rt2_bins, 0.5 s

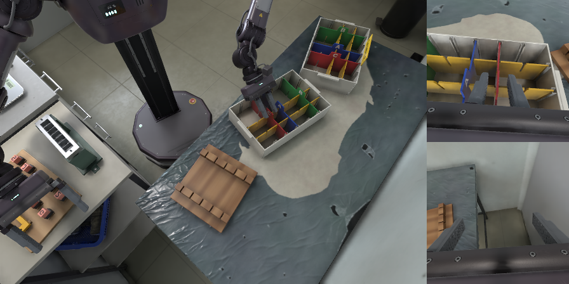R 600 -357 290, 75 23 -63, 28 -96 -1, 110. L 497 299 92, 77 8 -63, 10 -99 0, 30. Base. Camera 816 -54 825, -39 15 -91, 47 88 -5

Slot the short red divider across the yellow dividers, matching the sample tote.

0 128 128 128 128 128 128 0 105 136 174 128 141 113 185 128 128 128
